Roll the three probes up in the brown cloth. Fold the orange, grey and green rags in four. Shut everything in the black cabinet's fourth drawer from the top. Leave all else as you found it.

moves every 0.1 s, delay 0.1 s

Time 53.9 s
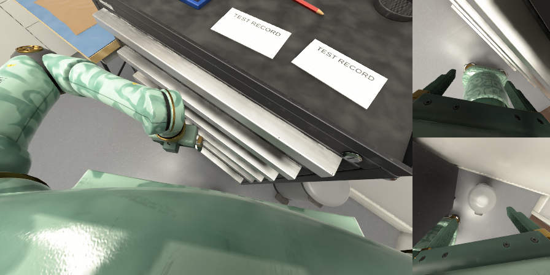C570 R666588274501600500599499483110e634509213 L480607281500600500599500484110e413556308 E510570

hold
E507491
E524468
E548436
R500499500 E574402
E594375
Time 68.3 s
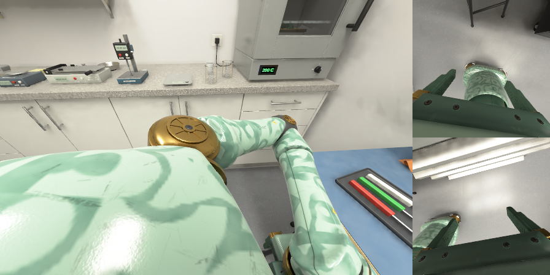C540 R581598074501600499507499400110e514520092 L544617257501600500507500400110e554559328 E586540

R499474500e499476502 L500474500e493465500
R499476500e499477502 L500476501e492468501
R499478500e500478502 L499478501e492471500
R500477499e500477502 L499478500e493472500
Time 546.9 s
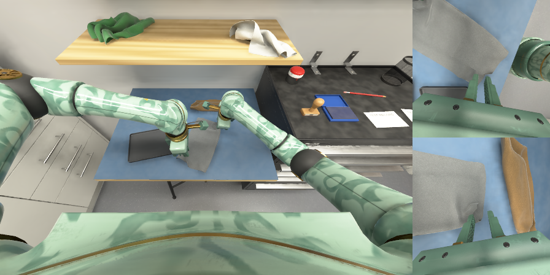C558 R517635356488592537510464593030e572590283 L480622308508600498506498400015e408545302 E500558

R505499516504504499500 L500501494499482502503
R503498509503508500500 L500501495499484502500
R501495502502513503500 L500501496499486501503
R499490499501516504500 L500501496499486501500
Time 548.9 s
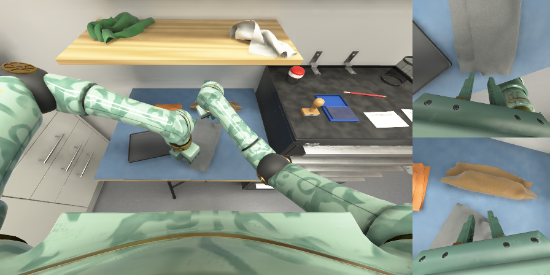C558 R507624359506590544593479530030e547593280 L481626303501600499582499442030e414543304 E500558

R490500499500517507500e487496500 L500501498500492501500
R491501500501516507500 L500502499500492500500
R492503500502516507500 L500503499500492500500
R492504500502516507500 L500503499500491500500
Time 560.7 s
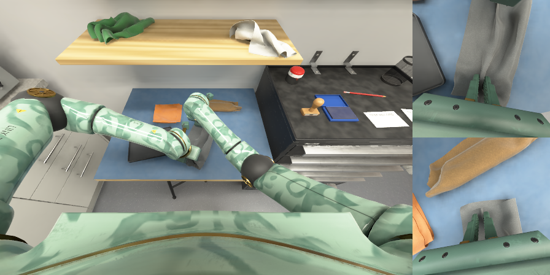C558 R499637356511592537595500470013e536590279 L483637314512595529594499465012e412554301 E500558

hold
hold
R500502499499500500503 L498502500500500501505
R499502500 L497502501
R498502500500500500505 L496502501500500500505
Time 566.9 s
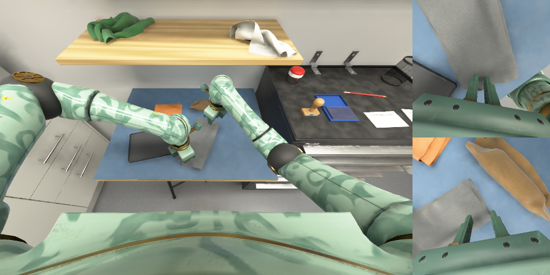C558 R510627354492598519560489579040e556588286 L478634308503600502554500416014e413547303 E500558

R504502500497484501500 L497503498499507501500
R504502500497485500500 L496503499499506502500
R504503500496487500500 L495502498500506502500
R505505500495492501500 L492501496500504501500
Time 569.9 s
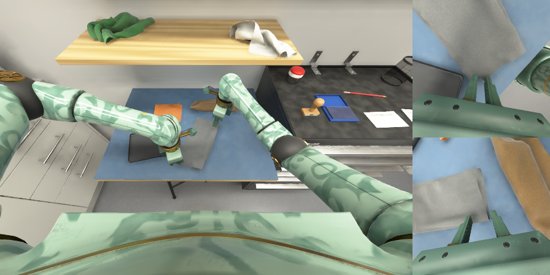C558 R514632354483598502535504594043e558584290 L470632306500600500531500405021e407545301 E500558

L505494515501516498504
L507496517501516498500
L508497519502515497505
R500500500500500501500 L508497521502515497500
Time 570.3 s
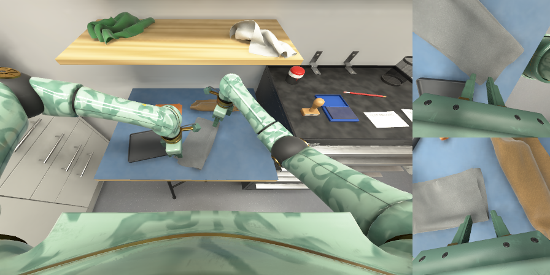C558 R514632354482598502535504594043e558585290 L473630313504600501507501400030e407543301 E500558

R500500500 L508498521502515497504
L510498523502516497500
L510498524502516497505
L510498525502515497500
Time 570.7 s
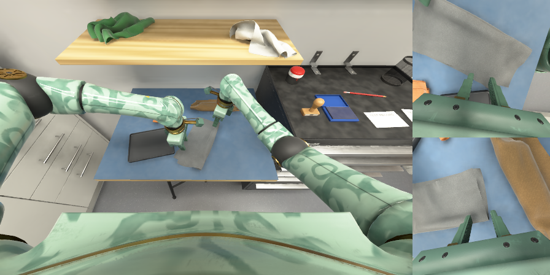C558 R514632354482598502535504594043e559585290 L477629323508600502484504401039e409545302 E500558

R500500499501500501500 L510499525502515498500
L511500527502511499500
R501500500 L511500528501506499503
L512501530500502500500
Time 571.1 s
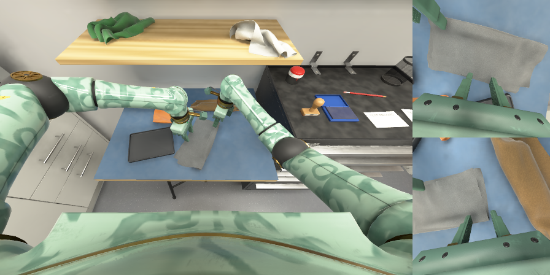C558 R514632354481598503535504594043e559585289 L481629334511599502467506406042e414547304 E500558

L513503532499501501500
R500499499500500501500 L515503534
R500500499 L515504535500499501500
L514505534499499502500
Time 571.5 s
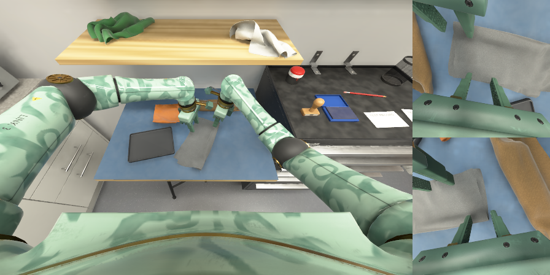C558 R514632354480598503535504594043e559585289 L487630348510599500465504406042e426550306 E500558

R500501500 L513505532498500503503
L511504526498500503500
L509503518
R500500499 L504502509500499501500
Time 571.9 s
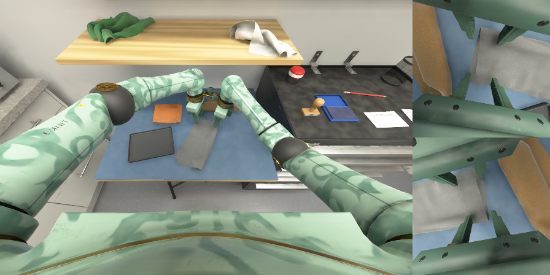C558 R514633354480598503535504594043e559585289 L492632360507600496465499406045e447555306 E500558

hold
L500500500501500501500
hold
hold
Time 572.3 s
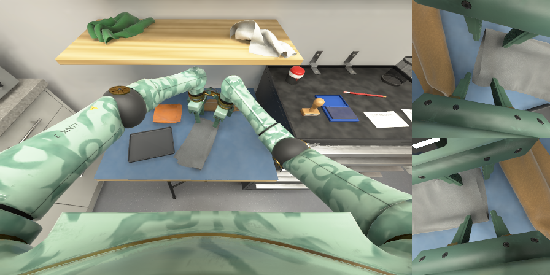C558 R514633354480598503535504594043e559585289 L493633362506600496465499406045e454556305 E500558

hold
R500501500 L499501501
R500503500 L498503502
R499505499 L499505502499500500500
R500507499 L499507501
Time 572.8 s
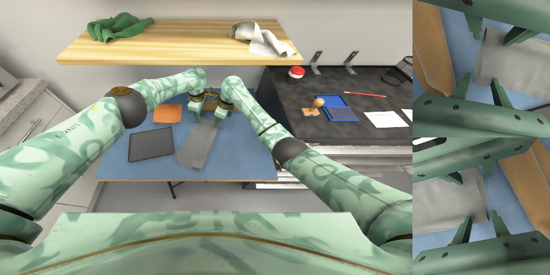C558 R514633354480598503535504594043e559585289 L492634362506600497465499406045e455556304 E500558

R500506499 L500506500
R500503500 L500505500
L500502499
hold
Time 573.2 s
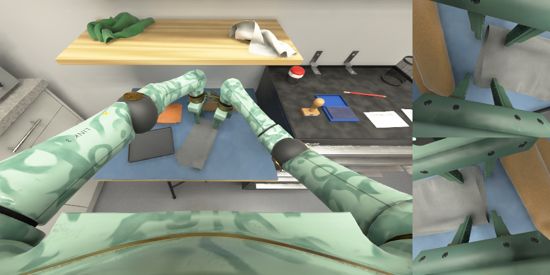C558 R514636354480598503535504594043e559586288 L492636363506600496465498406045e461558302 E500558

L499499500
hold
R500500499
hold
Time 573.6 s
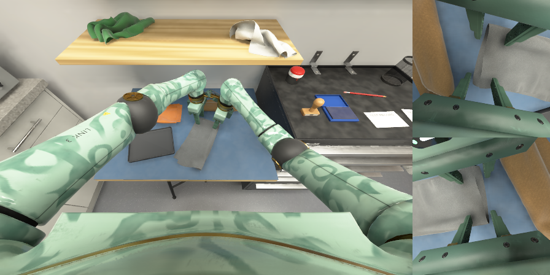C558 R514636354480598503535504594043e559586289 L492636362506600496465498406045e460558302 E500558

L500500499
R500501500 L500501499
R500502500 L500502500
R500503500 L500502499
R500503499 L500502498
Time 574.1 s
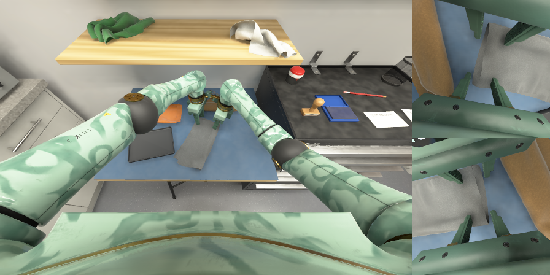C558 R514637354480598503534504594043e559586288 L492637362506600496466498406045e462559302 E500558

L500502499
R500501499 L500502499
R500501500
hold
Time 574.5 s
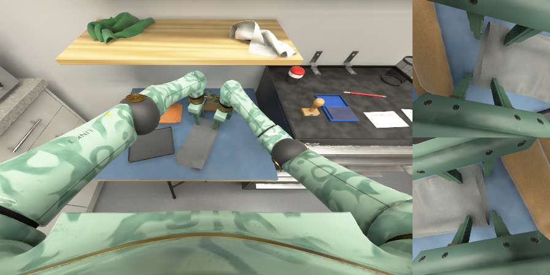C558 R514638354480598503535504594042e559586288 L492637362506600496465498406045e461559302 E500558

hold
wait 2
R500501500500500499500
R500502499500500499495
R499502498
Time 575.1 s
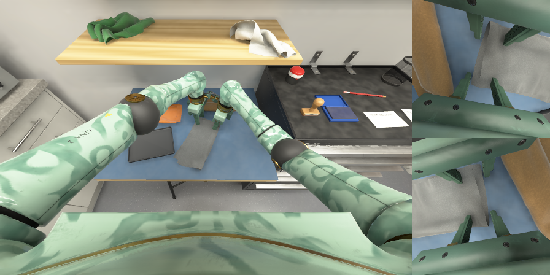C558 R514638354480598503535504594042e558586289 L492637362506600496465498406045e461559302 E500558

R499502497500500500490
R499502497
R499502497500500500495
R499502496
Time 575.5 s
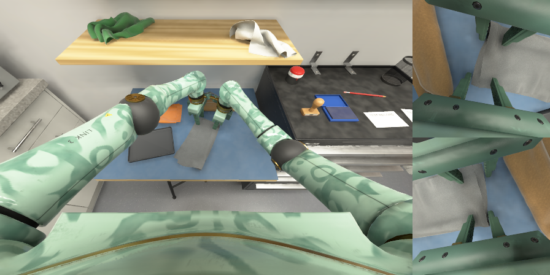C558 R513638353481598503534504594032e558586288 L492637362506600496465498406045e461559302 E500558

R499503496499500500495
R499503496
R499502497500500500497
R499502496
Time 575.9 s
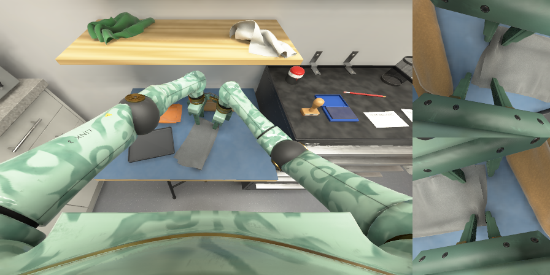C558 R513638352481598503534504594021e558587288 L492637362506600496465498406044e461559302 E500558

R499503496499500500497
hold
R500502497499500500497
hold
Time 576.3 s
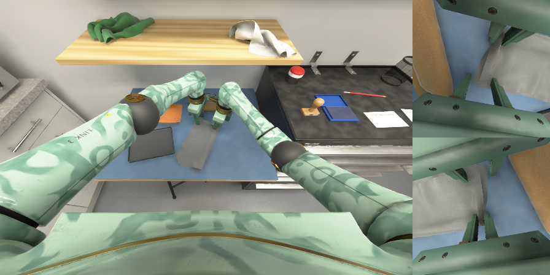C558 R513638351481598502534505594015e559587287 L492637362506600496465498406045e461559302 E500558

R499502497500501500494
R499503496500500500494
R499503496500500500495
R499503497500500500495
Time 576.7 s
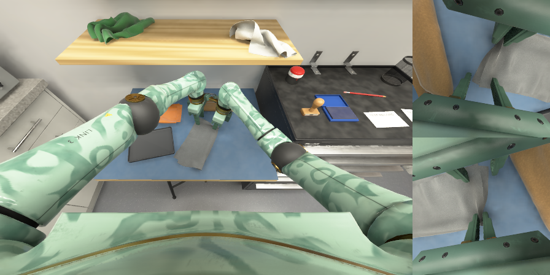C558 R512638350480598502535505594009e559588287 L492637362506600496465498406045e461559302 E500558

hold
R500503498
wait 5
R500502497
hold
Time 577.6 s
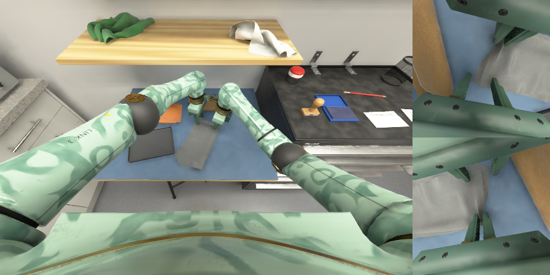C558 R512638350480598503535504594009e559588286 L492637362506600496465498406045e461559302 E500558

hold
hold
Le516502494
hold
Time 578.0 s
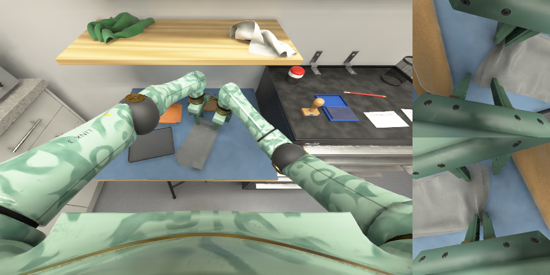C558 R512638350480598503535504594009e559589286 L492637362506600496465498406045e461559302 E500558

hold
L500502499500500500500
R500500500500500500500 L500502498e492502502
R499499500501500501500 Le491502502
